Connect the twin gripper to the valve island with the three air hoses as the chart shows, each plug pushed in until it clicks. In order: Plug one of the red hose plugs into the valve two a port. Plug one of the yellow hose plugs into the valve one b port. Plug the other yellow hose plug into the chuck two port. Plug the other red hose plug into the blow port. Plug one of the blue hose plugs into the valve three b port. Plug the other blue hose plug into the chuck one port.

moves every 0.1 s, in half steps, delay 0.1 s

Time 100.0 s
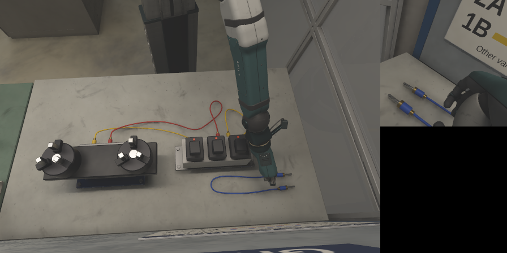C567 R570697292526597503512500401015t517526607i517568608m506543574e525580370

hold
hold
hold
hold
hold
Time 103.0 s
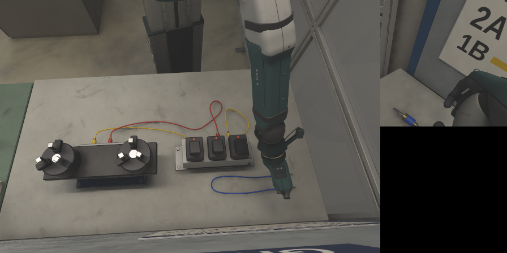C567 R576687281526597504514500401015t517526607i517568608m506543574e532565352

hold
R500500500
hold
hold
hold
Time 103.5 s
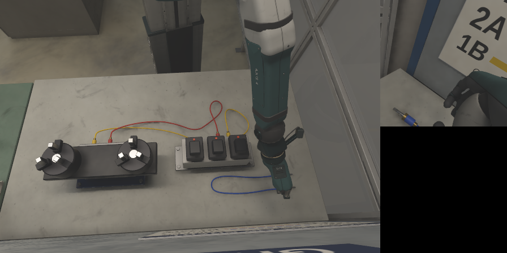C567 R576687280526597504514500401015t517526607i517568608m506543574e532565352

R510520514504506493500t500502499i500498499
R522538527507514488500t501507497i501493497m500500498
R527550534508516483500t500503499i500497499m500501500
R530552536510516483500t501508497i501492497m500500498
R525546533509516485500t500499501i500499501m500500501
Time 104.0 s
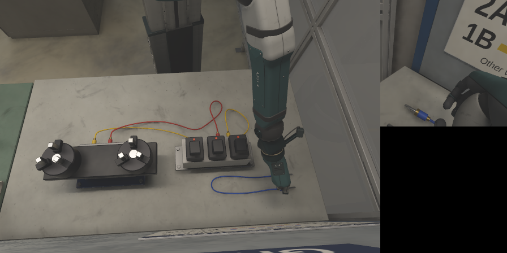C567 R580694285533594505506504400009t517530605i518564606m506543573e534570353

R519536526507512488500t501505499i501494499m500500499
R512520515504508493500t500496502i499504502m500500502
hold
hold
hold
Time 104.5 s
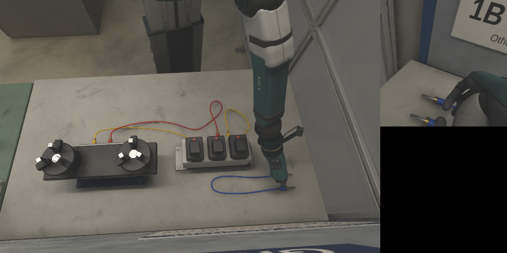C567 R585701291542590507497509400008t518531606i518563607m506543574e537577354

R504518499500492506500
R507536496499486511500
R505538497499486511500
R503532497498490509500
R502526499499494504500
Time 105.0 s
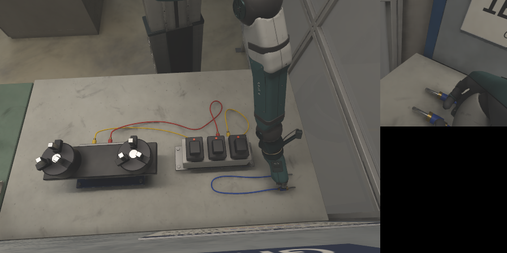C567 R586707290536593510504509400011t518529606i518565607m506543574e538583355

R500522500
R498520501
R500518500500500500500
R500510500
hold
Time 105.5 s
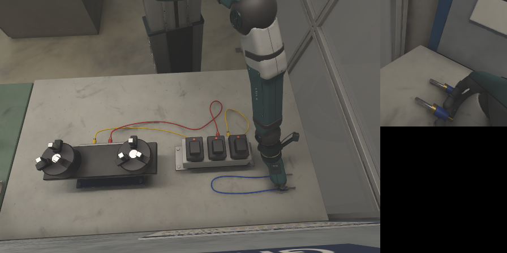C567 R586714291534594511507509401011t518529606i518565607m506543574e537590356

Rt500505500i500496501
R498502501
Ri501496500
Ri501495500
Ri501495500
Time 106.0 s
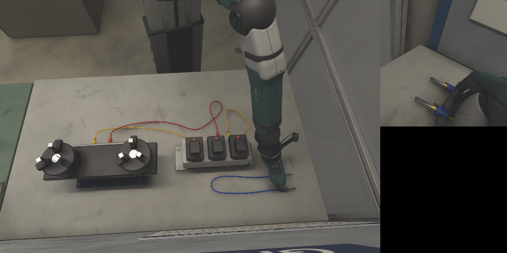C567 R586714290534594510507508401005t518533606i518561608m506543574e537590356

Rt500500499i500497499
Rt501509495i501491495m500500497
Rt502517490i503486490
Rt502517490i503486491m500500497
Rt502514493i503487494m500500497
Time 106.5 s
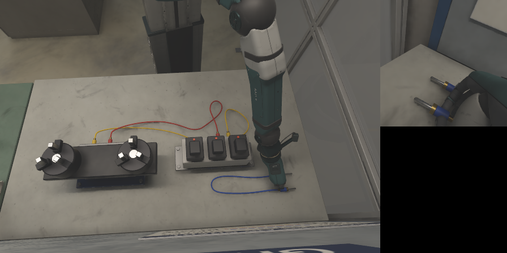C567 R586714291534594510507509401002t518534605i519558606m506543572e537590356

Rt501510496i502491496m500500497
Rt501508497i502492497m500500497
Rm500500497
Ri501492496m500500497
hold
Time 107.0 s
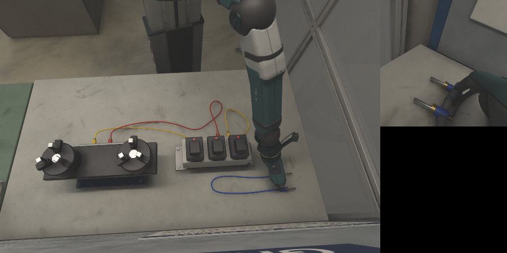C567 R586714290534594510507509401002t518534606i520558607m507544568e537590356

R502498499m500500497
R500486500
R500470500
R500450500m500501498
R500440506502500499500
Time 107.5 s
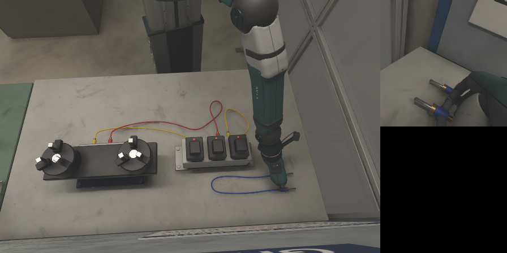C567 R586711290534594510507509401002t518534606i518558607m507544564e537587355

R499436519506504498500t501510495i502491495
R496442534509508496500t501512494i502489494
R492454558515514494500t502514492i503487493
R489468577519520493500t502516491i503486491
R488474588521522493500t502518490i503484490
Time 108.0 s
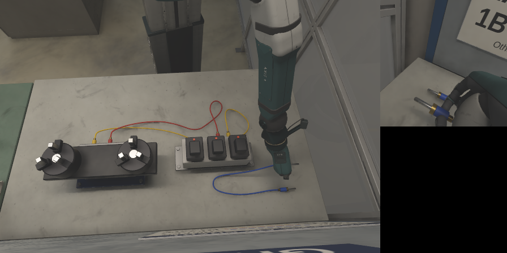C567 R585695298537592514501515401002t518534606i518558607m507545563e539567356

R489476592521522493500t502519488i504482488
R489478592521522493500
R489478592521522494500t502520488i503481488
R487478592522522496500t503520488
R482478589522522496500
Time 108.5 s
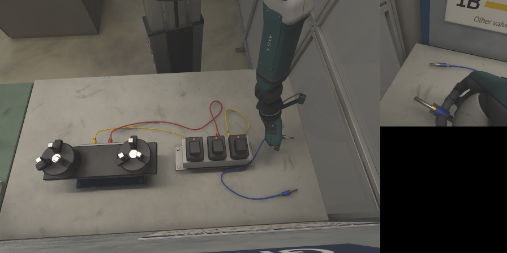C567 R581688322548585521483533407002t518535606i519558607m507545563e542552361

R462484578520528497500
R438490562518532497500
R419498538516534498500t502519489i503482489
R409502517512536499500i504482488
R406506506510536497500m500501500
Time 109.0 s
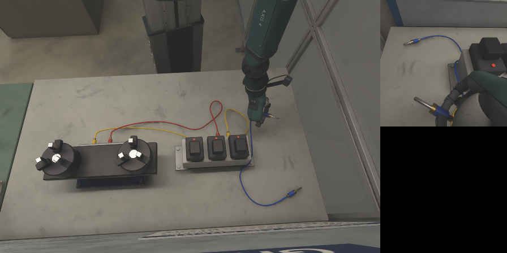C567 R568684340557579521460549422001t518535606i519558608m507545563e540543364

R405508500508536498500t502517490i503484490
R402508499508536500500t502515492i503486492
R402508499508538500500t502511494i502489494m500500499
R402508499508540498500t502510495i502490494
R401508499508540498500i502490495
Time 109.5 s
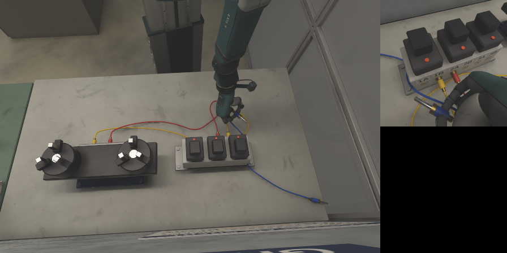C567 R543686341563577506438555444002t518535606i518558608m507545562e526543356

R401508499508542498500i502490494m500500501
R401506499506542498500t501510495i502491495m500500501
R401506499506542498500t501512494i502489493
R402510499506544498500t501510496i502491495
R412518496505540497500t501511495i502490494
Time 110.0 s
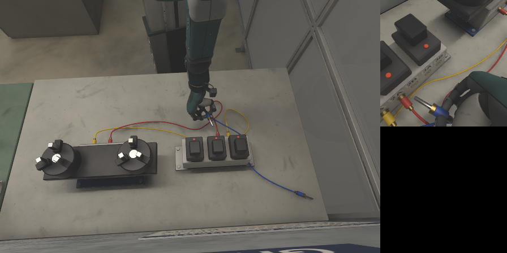C567 R517688340564576485423560476002t518534606i518558608m507545562e508544349

R428528492506534498500t502513493i503488493
R455542485506524498500t502515492i503486492
R478552479504514499500t502513493i501488492
R491548482502506499500t502515492i497486491
R495536487500504500500t503517490i502484490
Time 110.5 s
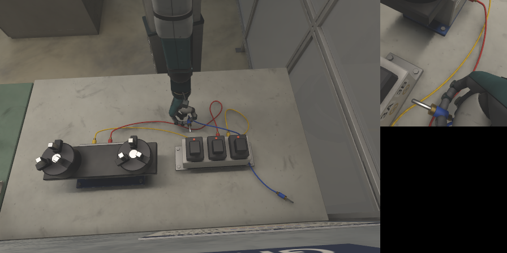C567 R503697337559575472422562501002t517534606i520557608m507545563e495553345

R496520493t502516491i502485491
Rt502512494i501489493m500500499
Rt502509496i502491495
Ri501491495
hold
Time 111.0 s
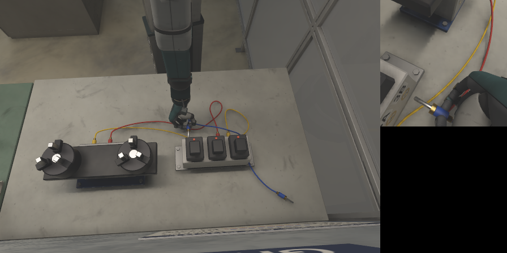C567 R502702335559575471422562502002t518534606i519558608m507545562e494558344

hold
hold
R499500496499494502500
R498500492497488503500
R498500492497488503500
